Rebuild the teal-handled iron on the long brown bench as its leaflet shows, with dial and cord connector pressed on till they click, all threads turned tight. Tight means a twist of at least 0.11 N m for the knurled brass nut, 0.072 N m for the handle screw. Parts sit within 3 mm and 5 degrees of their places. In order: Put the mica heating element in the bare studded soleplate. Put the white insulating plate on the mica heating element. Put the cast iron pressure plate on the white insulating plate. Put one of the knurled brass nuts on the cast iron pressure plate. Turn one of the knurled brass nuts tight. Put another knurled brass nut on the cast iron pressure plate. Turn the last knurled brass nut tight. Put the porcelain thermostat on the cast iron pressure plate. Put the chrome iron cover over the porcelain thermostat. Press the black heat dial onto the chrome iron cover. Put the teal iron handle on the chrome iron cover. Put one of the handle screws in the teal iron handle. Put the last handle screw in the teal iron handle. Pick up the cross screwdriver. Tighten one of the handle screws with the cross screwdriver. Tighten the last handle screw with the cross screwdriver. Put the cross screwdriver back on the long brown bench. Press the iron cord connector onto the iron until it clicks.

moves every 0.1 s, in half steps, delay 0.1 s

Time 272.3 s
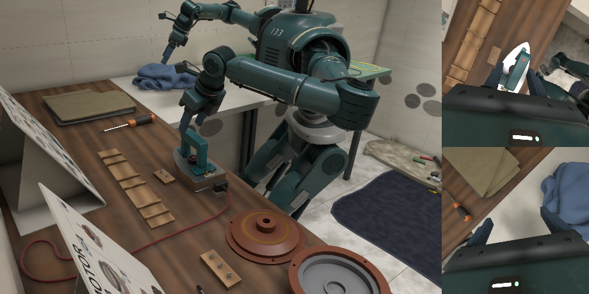C528 R443593608451587495490500600100e509555675 L482600468467590530566499575049e566560416

L492482489494464491500
L492482489494464491500
L490482490495464493500
L492486489495464493500
L492488489496464491500
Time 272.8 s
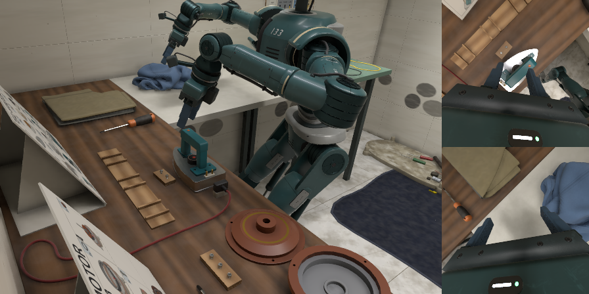C528 R443593608451587495490500600100e509555675 L479595465467593513534499594049e559559417

L492492489498464490500
L494496489498464490500e473490505
L494498489498464490500e473488507
L494500491498464490500
L495500493500464492500
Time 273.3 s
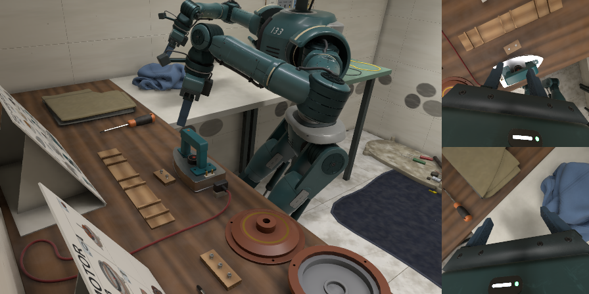C528 R443593608451587495490500600100e509555675 L478593462472596501503500600049e551557418

L493500493502464491500
L494500491502464491500
L494500491502464489500
L495500493502466491500
L493502493502466491500
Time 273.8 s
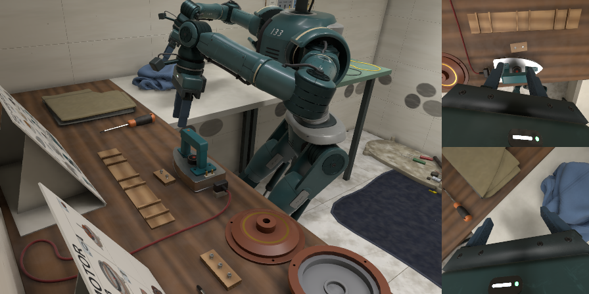C528 R443593608451587495490500600100e509556674 L476593459483598494466500594049e544557420

L495502493504464491500
L495500493505464493500
L493502495505464493500
L493508495507464493500
L493514495507464495500
